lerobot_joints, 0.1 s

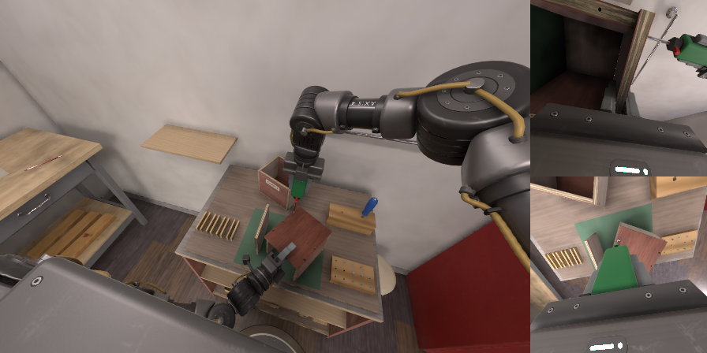R joints 105 -12 -118 69 -65 25 -8, 552 45 321, 1 1 -100, 2 -100 -1, 42. L joints 5 22 -78 99 48 0 -75, 416 24 161, 87 -49 1, 0 0 100, 11. Torso joints 909. Base. Camera 123 24 805, 66 21 -72, 30 -95 0
{"right_j1.pos": 105.0, "right_j2.pos": -12.1, "right_j3.pos": -118.3, "right_j4.pos": 68.8, "right_j5.pos": -64.7, "right_j6.pos": 24.5, "right_j7.pos": -8.2, "right_grip.pos": 38, "left_j1.pos": 5.5, "left_j2.pos": 22.5, "left_j3.pos": -77.6, "left_j4.pos": 99.4, "left_j5.pos": 48.3, "left_j6.pos": 0.2, "left_j7.pos": -74.7, "left_grip.pos": 10, "t1.pos": 908.8, "forward.pos": 0.0, "left.pos": 0.0, "turn_left.pos": 0.0}

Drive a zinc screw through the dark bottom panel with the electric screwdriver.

{"right_j1.pos": 104.0, "right_j2.pos": -12.6, "right_j3.pos": -118.9, "right_j4.pos": 68.1, "right_j5.pos": -64.3, "right_j6.pos": 23.9, "right_j7.pos": -8.1, "right_grip.pos": 29, "left_j1.pos": 5.6, "left_j2.pos": 22.5, "left_j3.pos": -77.6, "left_j4.pos": 99.1, "left_j5.pos": 48.2, "left_j6.pos": 0.5, "left_j7.pos": -74.5, "left_grip.pos": 0, "t1.pos": 908.1, "forward.pos": -0.2, "left.pos": 0.0, "turn_left.pos": 0.0}
